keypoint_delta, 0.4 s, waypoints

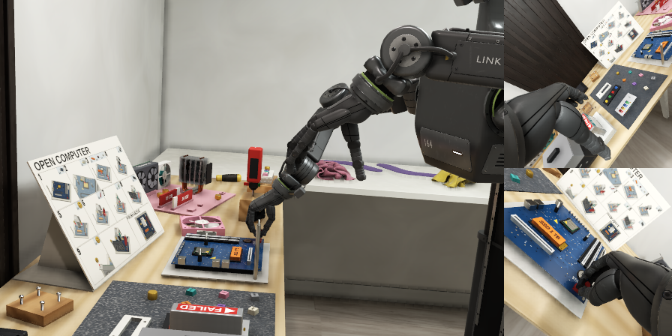R 51 462 1423, 0 100 0, -100 0 0, 7, tips 13 30 103, 20 50 105, 5 49 106, -9 36 47, -18 35 43. L 122 162 815, 0 100 0, 95 0 -31, 81, tips 13 10 103, 18 -89 104, 3 -90 105, -11 -90 102, -24 -88 86. Base. Camera 513, 1 20 98, 100 -6 0

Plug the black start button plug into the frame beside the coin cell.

R500510500493500500507500500t507542470i495475486m498474483r501499501l500500500 L500500501500501500499500499 B500501500
